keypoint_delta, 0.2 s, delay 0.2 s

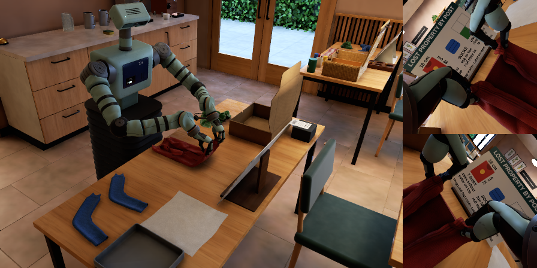R 47 858 1304, 9 99 -6, 96 -10 -27, 0, tips 12 27 105, 18 39 104, 3 40 106. L 110 859 1409, 9 99 -6, -61 10 79, 0, tips 13 -27 104, 18 -40 105, 3 -39 106. Base. Camera 968, 1 50 87, 100 -2 0

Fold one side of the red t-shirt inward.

R479483515507499497499500500t506538480i496478487m503486491 L481483512506499495500500503t505464481i496523485m501513492 B500500500
